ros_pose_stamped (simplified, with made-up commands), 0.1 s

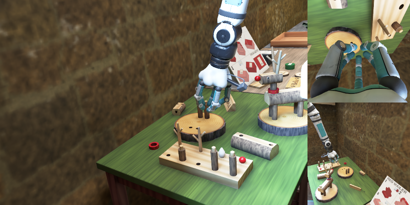R 484 37 156, 31 3 -95, 85 44 29, 24, tips 0 -20 146, 19 -6 146, 12 16 147, -12 16 146, -19 -6 146. Base. Camera 32 832 544, 61 -70 -36, -78 -61 -13
pose: {position: {x: 0.4836, y: 0.0366, z: 0.1557}, orientation: {x: 0.520, y: 0.839, z: 0.094, w: 0.127}}
gripper: {position: 0.0238}
thumb: {thumb_x: 0.0000, thumb_y: -0.0199, thumb_z: 0.1463}
index: {index_x: 0.0186, index_y: -0.0060, index_z: 0.1463}
middle: {middle_x: 0.0118, middle_y: 0.0160, middle_z: 0.1465}
ring: {ring_x: -0.0118, ring_y: 0.0159, ring_z: 0.1465}
little: {little_x: -0.0187, little_y: -0.0059, little_z: 0.1463}
base: {forward: 0.0000, left: 0.0000, turn_left: 0.000}

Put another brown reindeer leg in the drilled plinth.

pose: {position: {x: 0.4697, y: 0.0609, z: 0.1548}, orientation: {x: 0.494, y: 0.855, z: 0.094, w: 0.122}}
thumb: {thumb_x: 0.0000, thumb_y: -0.0196, thumb_z: 0.1463}
index: {index_x: 0.0179, index_y: -0.0059, index_z: 0.1463}
middle: {middle_x: 0.0120, middle_y: 0.0160, middle_z: 0.1465}
ring: {ring_x: -0.0120, ring_y: 0.0159, ring_z: 0.1464}
little: {little_x: -0.0184, little_y: -0.0059, little_z: 0.1463}
